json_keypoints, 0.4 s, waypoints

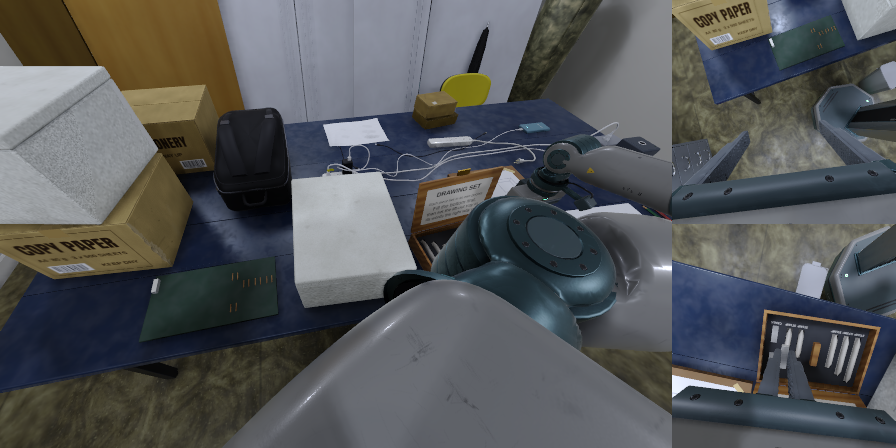R 69 -699 879, 1 0 -100, 48 88 1, 12. L 372 414 1114, 21 -22 -95, -71 -70 0, 128. Base. Head -45 52. Camera 104 -53 1449, 44 -44 -78, -70 -71 0
{"right": {"points": [68.2, -699.6, 999.3, 61.2, -713.3, 879.2, 76.7, -684.8, 879.4]}, "left": {"points": [346.6, 440.0, 1228.0, 319.1, 362.2, 1113.7, 424.5, 466.1, 1113.5]}, "base": [0.0, 0.0, 0.000], "head": [-0.779, 0.901]}

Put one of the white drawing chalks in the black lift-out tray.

{"right": {"points": [36.6, -713.2, 954.8, 30.2, -726.0, 834.8, 44.2, -700.4, 834.9]}, "left": {"points": [346.5, 439.9, 1228.2, 319.1, 362.1, 1113.9, 424.5, 466.0, 1113.7]}, "base": [0.1, 0.0, 0.000], "head": [-0.776, 0.899]}
